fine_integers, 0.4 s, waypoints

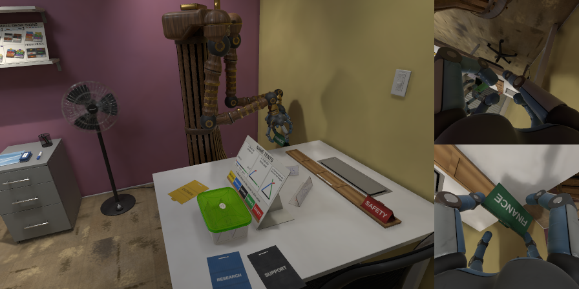R 452 -87 120, 27 16 -95, -50 87 0, 125, tips 0 -72 179, 67 0 179, 0 73 179, -69 0 179. L 430 239 69, 1 -66 -75, 7 75 -66, 14, tips 0 0 179, 34 0 132, 0 -34 132, -34 0 132. Base. Camera 393 -1719 814, -21 88 -42, 98 21 -5
45157,-8712,11984,-7343,27350,1189,12509,0,-7219,17905,6715,7,17887,-4,7250,17901,-6909,-8,17866,43038,23929,6903,998,29031,-10896,1450,0,-13,17902,3417,7,13209,9,-3423,13217,-3423,-18,13230,0,0,0

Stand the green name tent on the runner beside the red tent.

51443,-17502,12405,-7338,27365,1205,11046,0,-7019,17905,6815,7,17887,-4,6952,17902,-7104,-7,17867,43095,23881,6889,999,29037,-10885,1459,0,-98,17866,3423,8,13200,14,-3438,13154,-3418,49,13290,-12,9,7
